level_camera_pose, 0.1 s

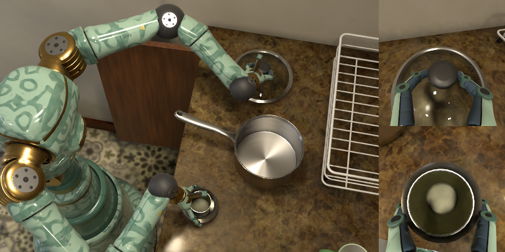R 12 1387 447, 48 88 2, 4 0 -100, 83, tips 0 -49 96, 0 48 96. L 193 1355 837, 39 60 70, 88 0 -48, 34, tips 0 24 96, 0 -21 96. Camera 2308, -1 90 44, 100 1 0
R503847362548588502504500400083t500500500i500500500 L548839459539560570588500452034t500500500i500500500

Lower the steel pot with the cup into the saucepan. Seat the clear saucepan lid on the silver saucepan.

R503847362548588502504500400072t500522505i500462503 L548838459539560570588500452020t500479493i500529487
